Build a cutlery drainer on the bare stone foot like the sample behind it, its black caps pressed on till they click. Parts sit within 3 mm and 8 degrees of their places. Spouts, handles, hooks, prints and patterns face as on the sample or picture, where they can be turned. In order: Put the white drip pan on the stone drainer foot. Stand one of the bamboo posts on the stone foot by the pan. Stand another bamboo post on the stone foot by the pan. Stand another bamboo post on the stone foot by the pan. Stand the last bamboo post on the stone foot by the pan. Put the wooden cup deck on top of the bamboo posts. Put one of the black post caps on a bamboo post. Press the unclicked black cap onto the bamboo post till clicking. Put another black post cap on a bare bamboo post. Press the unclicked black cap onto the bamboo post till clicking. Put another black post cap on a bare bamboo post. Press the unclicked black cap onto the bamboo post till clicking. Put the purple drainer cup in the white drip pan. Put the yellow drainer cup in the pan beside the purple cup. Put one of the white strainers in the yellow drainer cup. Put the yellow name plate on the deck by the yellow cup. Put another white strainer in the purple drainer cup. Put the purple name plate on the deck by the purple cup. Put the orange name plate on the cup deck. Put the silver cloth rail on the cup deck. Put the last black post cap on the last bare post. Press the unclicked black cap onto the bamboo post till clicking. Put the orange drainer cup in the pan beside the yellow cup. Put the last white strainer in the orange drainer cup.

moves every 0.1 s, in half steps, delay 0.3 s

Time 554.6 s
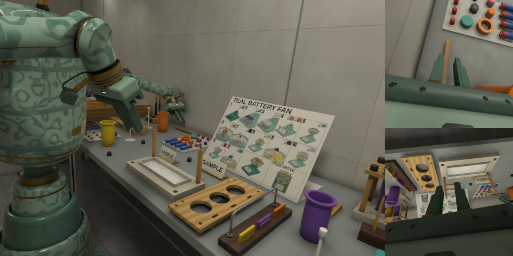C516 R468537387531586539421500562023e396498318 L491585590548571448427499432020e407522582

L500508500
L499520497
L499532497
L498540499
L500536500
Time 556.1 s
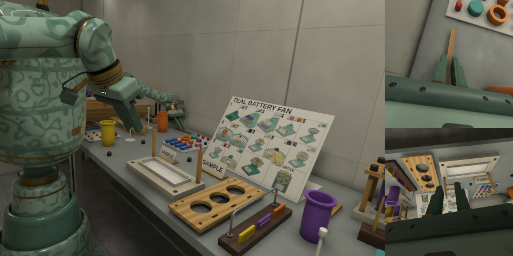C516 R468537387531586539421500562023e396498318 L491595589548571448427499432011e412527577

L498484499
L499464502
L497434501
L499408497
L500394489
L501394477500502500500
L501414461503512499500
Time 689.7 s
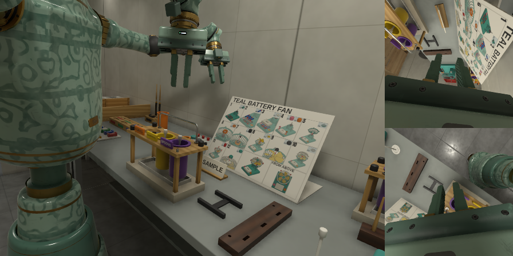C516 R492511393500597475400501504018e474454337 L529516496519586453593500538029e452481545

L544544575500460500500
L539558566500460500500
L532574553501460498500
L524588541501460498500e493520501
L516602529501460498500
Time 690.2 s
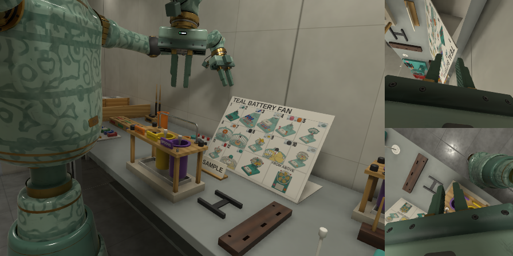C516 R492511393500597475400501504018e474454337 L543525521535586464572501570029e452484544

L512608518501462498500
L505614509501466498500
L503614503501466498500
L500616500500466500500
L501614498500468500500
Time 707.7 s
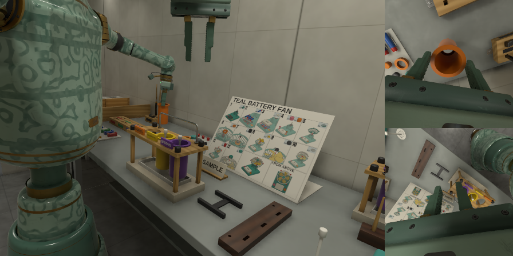C516 R504497376506599508400506506028e463461313 L460552580490599500485498599069e400478558

R579558451513530490500e493562486 L502426412501504503500
R579560451513528490500 L504440402501504503500
R576562454513528490500 L505454396500504500500
R576564454513530490500 L505462389500504500500
R574564453515530491500 L504468387499504502500e528494505
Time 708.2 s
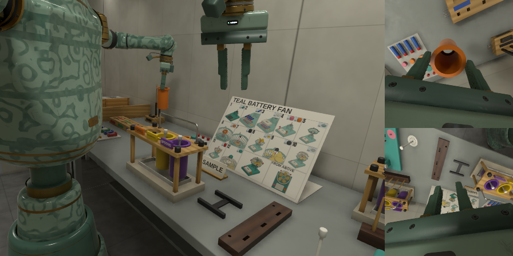C516 R524510364517597518407510534028e462475309 L462530561490599503489496599069e395476558

R573564455515532491500 L504472387499504502500
R570568458515534489500 L504474387500504500500
R566568461515534489500 L504474387499504502500
R563570464515534489500 L503472384499504502500
R558570466515534489500 L503472384499504502500
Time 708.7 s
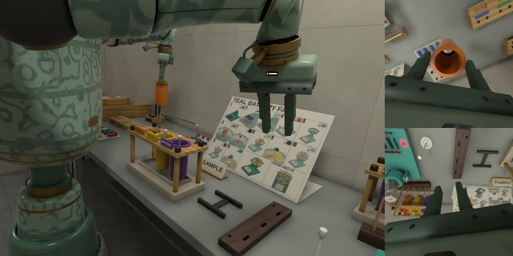C516 R545529351531592524423509563028e461487310 L463521530491599506493494600069e403473559

R552568470515534489500 L505474385500504500500
R546566474515534489500 L503474384
R537562479514532488500 L502472386499504502500e622484467
R531558483513530490500 L502472386499504502500
R520544489509522493500 L503472384502504501500
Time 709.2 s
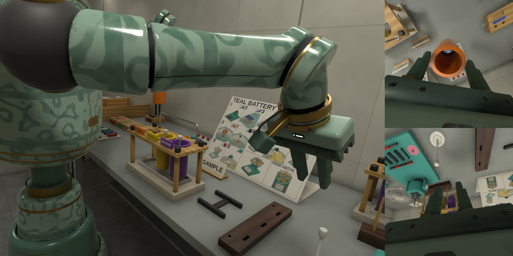C516 R558546343544586525444505583028e462497315 L465514503491599507495493600069e428472556

R511530494506514496500 L503478384
R505512498503508497500 L504486382499504502500
R502504501 L503500384500504500500
L502524392500504500500e592504400
L502550403500506500500e578532403
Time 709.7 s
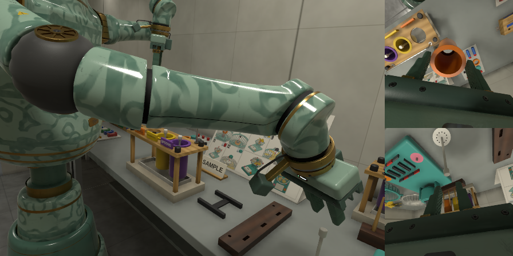C516 R563556340553582523459501591028e462502319 L466509473491599509499491600069e460464539

L502574429502506501500e556558428
L499584456
L496574479500502500500
L497550492500502500500
L496524498
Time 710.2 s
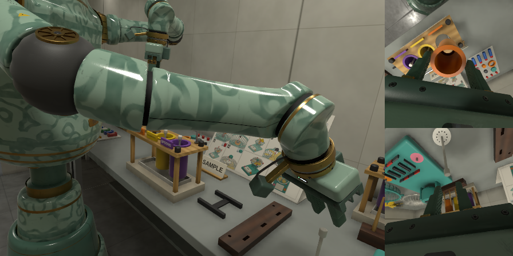C516 R563556340553582523460501591028e462503319 L467523452491599512503489599069e477473517

L498508499
hold
hold
L498510504
L498522504
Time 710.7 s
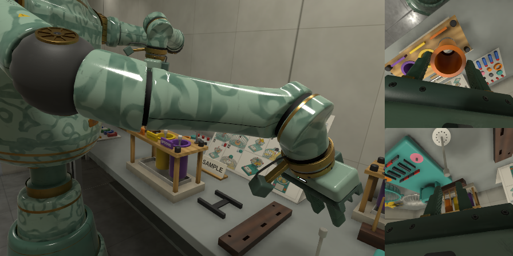C516 R563556340553582523460501591028e462503318 L467530451491599512504489599069e478478516

L497518501
L499508497
L500504496
L500506496
L498510499498500499500
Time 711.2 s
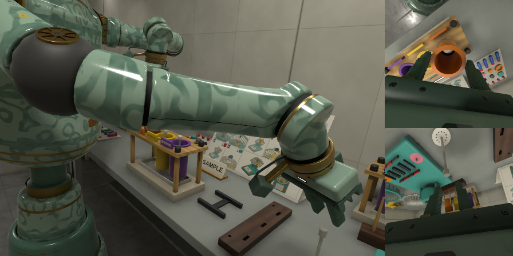C516 R563556340553582523459501591028e462503319 L467533451491599512504489599069e477481516

L498512504496500500500
L500508506
hold
hold
hold
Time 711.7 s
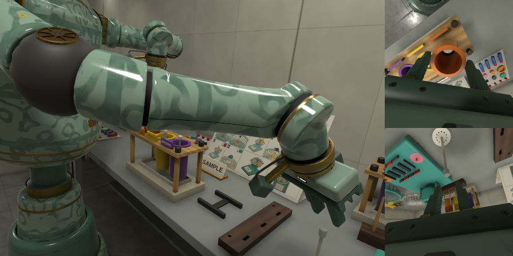C516 R563556340553582523459501591028e462503319 L467536452491599510504490599069e476483518

hold
L498512504496500498500e491524507
L500530506492500499500
L500558511489500500500
L499578513487500501500
L499578508
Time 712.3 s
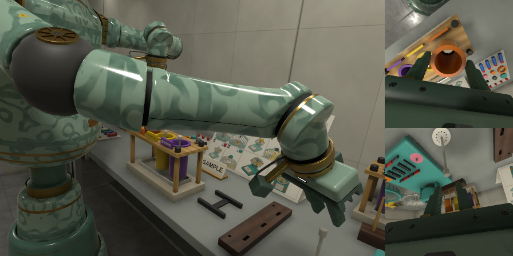C516 R563556340553582523459501591028e462503319 L467539452491599507504493600069e474488520

L498566504
L498548499
L498530499e486528503
L500514500
hold
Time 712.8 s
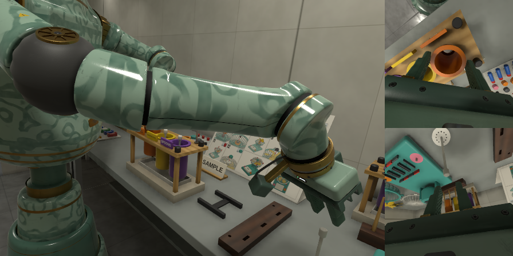C516 R563556340553582523459501591028e462503319 L466556454491600502504499600069e466503525

hold
hold
R500510500 L497500501500500500510
R500520500 L497498501500500500508
R499534502 L500492500
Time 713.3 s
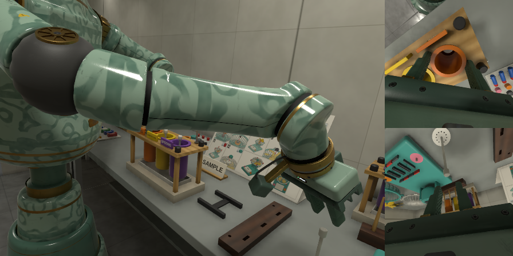C516 R563556340553582523459501591028e462503319 L467559454491600502504499600069e465505525

R500540500 L500486500
R498536499 L498484499
R498526499 L500484500
L500490500
R499502502
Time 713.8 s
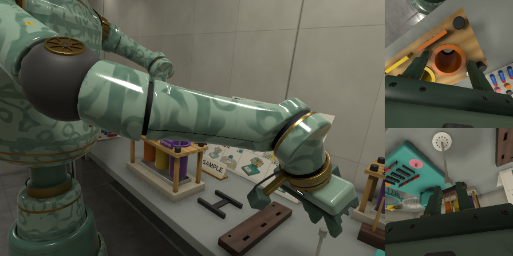C516 R563565340553582523459500591028e463506322 L466556454491600502504499600077e465503525

hold
R498500499500500500480
hold
hold
hold
hold
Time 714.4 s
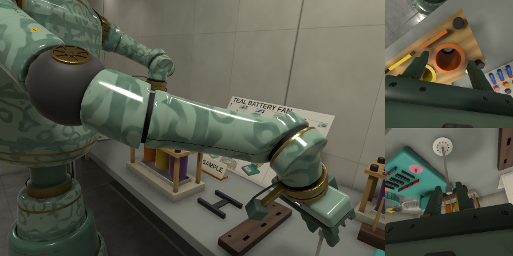C516 R563566340553582523459500591028e463507323 L467555454491600502504499600077e466503525

hold
hold
hold
R500498500500500500496
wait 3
R500484500 L500484504
R499464502500498500500 L504468510
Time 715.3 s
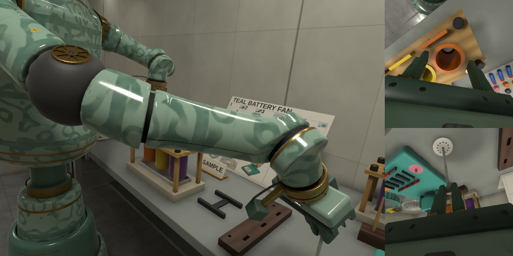C516 R563566340553582523459500591011e463507323 L467555454491600502504499600077e466503525

R496434505500490500500 L510444524
R492410510500482500500 L517424537
R483396519500476500500e495456465 L525420554
R474394530502474501500 L532428568
R462402545502472501500 L539450584e448468556
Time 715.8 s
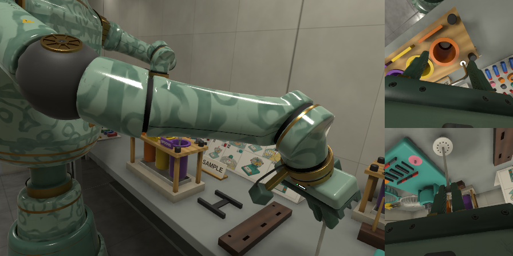C516 R562551341551582527452501588011e462502318 L470542460491600501504499600077e466493529

R451412560500472500500 L545472593
R442426571500472500500 L546496597
R434438579502474501500 L548512598
R431452582502476501500 L543530590
R429462585502476501500 L536542578
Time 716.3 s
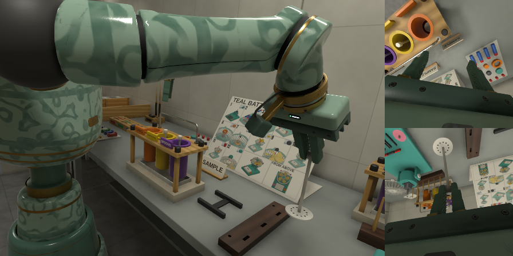C516 R552530354544582537434502575011e459493310 L480533480490600501504500600077e453485544

R426470588501476503500 L527540555
R425474590499478502500 L515530530
R425474590500478500500 L505516513
R423474591502476501500 L500506504
R423474589501476503500
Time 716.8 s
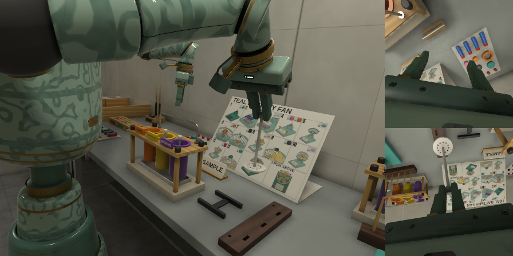C516 R534520376536582545420501560011e458491308 L488542498490599501504499600077e444487549

R423474589501476503500
R426474588500478500500
R426474588500478500500
R424474587502478501500
R425476586502478501500
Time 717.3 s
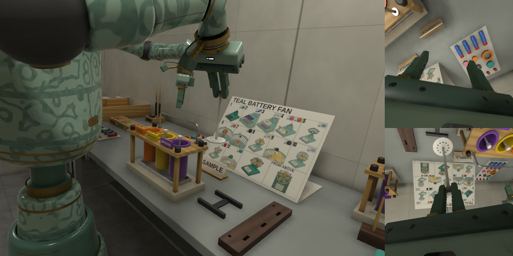C516 R512512402525582552409502541011e463488313 L488543498490600502504499600077e444487549

R425474586500478500500
R424474587500478500500
R426474588502478501500
R426478588502478501500
R424490587500476500500
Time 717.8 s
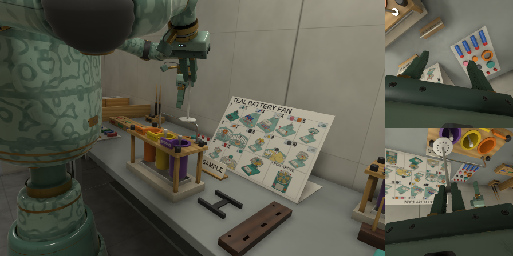C516 R493506425514582556402501522011e471484325 L488543498490600502504499600077e444487549

R422502587500474500500
R427526580502472501500
R436550569502468501500
R452574551500468500500
R470584531500472500500
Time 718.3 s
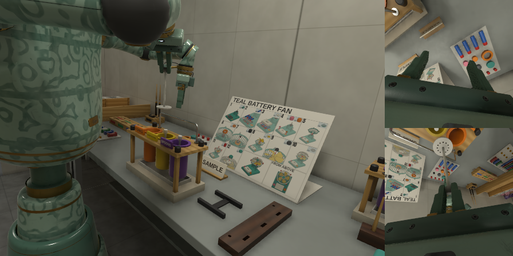C516 R474508448500582558400501498011e478482345 L488543498490600502504499600077e444487549

R484572513500480500500
R493546501500490500500
R499522497500496500500
hold
L500500500
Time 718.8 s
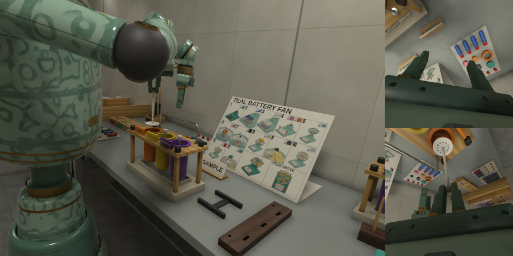C516 R468525454489582556402501480011e477496353 L488543498490600502504499600077e444487549

hold
R500500500
R500508500
R500516500501500498500
R500522500
R500526500e492526499
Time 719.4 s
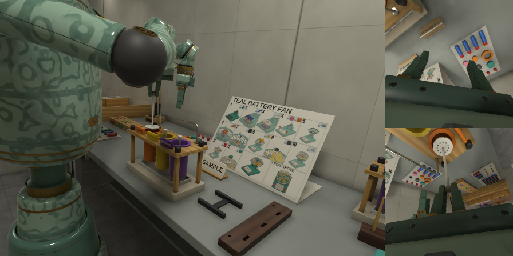C516 R468526454489582556402501479011e476497353 L488543498490600502504499600077e444487549

R500538500e487534499
R498552499e484540497
R498572499
R500584500
R500578500
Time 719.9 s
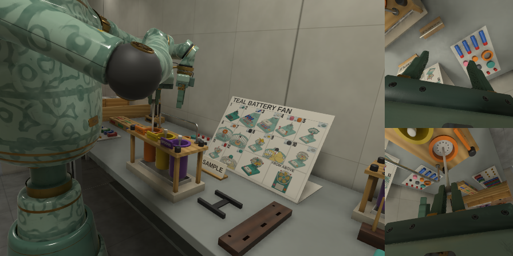C516 R469535454489582556402501479011e474505352 L488543498490600502504499600077e444487549

R499558497
R498540499
R498524499
R500512500
hold
